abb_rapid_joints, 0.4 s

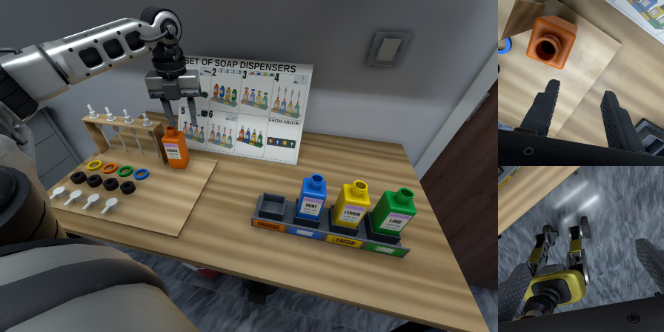R joints 149 47 -101 101 136 -113 59, 310 -211 444, 0 0 -100, 0 -100 0, 110. L joints 82 81 -73 91 -91 100 -128, 398 484 179, -1 -1 -100, 67 -74 0, 45. Torso joints 479. Base. Head 37 42. Camera 107 50 469, 59 45 -67, 60 -80 0
T_ROB_R: MoveAbsJ [148.6,47.3,-101.3,100.8,136.4,-113.2,59.5], vmax, fine, tool0;
T_ROB_R: g_MoveTo 110.0;
T_ROB_L: MoveAbsJ [82.4,80.8,-72.8,90.8,-90.6,100.0,-127.9], vmax, fine, tool0;
T_ROB_L: g_MoveTo 44.5;
Set_torso [479.3];
Set_base [0.0,0.0,0.0];
Set_head [37.0,42.1];

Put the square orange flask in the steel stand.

T_ROB_L: MoveAbsJ [81.7,82.8,-72.1,83.1,-92.1,99.5,-136.8], vmax, fine, tool0;
Set_base [-0.2,0.0,0.0];
Set_head [36.8,42.0];
